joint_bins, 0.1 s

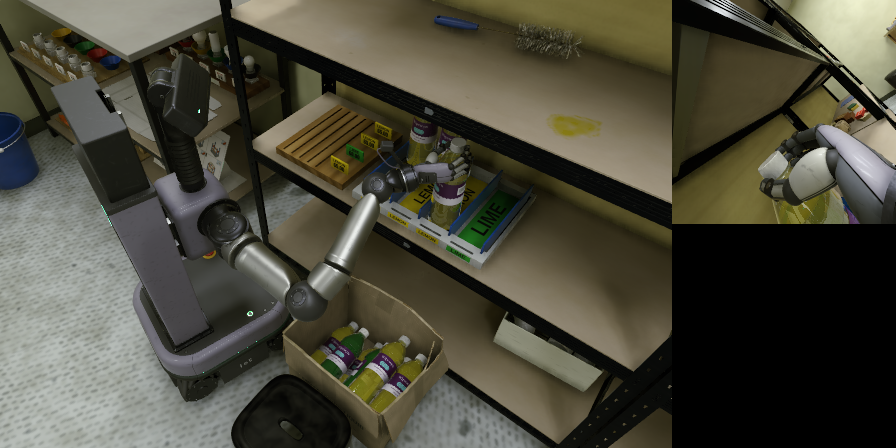R joints 97 86 115 106 22 45 -31, 541 -414 849, 95 25 18, 23 -96 15, 31, tips 12 16 104, 18 61 106, 4 59 105, -10 65 102. Torso joints 249. Base. Camera -167 -947 1521, 39 55 -74, 82 -58 0

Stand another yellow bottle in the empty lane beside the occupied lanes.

128 128 128 128 128 128 128 126 128 124 128 128 131 128 128 132 128 128 131 128 128 128 128 128
